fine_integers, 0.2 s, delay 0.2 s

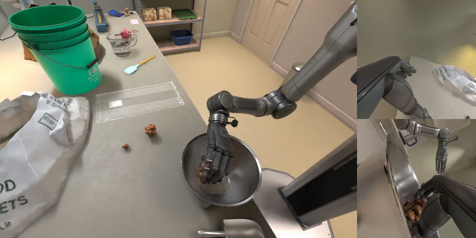R 574 -106 113, 54 39 -74, -3 89 45, 62, tips 17 10 148, 25 91 149, 5 90 150, -14 85 145, -32 105 130. L 654 217 343, 37 -74 -56, -90 -43 -2, 114, tips 18 13 147, 25 -124 148, 5 -124 149, -15 -125 145, -33 -123 122. Camera 756 107 652, -20 -64 -74, -96 26 4
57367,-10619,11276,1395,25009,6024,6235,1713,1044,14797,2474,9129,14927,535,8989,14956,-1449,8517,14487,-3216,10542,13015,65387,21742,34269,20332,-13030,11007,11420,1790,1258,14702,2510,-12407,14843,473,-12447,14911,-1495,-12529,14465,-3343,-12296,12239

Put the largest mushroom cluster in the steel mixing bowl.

57692,-10364,9822,1397,25001,5992,4740,1814,2044,14797,2455,8673,14882,554,8498,14856,-1453,8510,14491,-3247,10729,12998,65361,21707,34291,20326,-13039,11020,11420,1790,1258,14702,2510,-12407,14843,473,-12447,14911,-1495,-12529,14465,-3343,-12296,12239
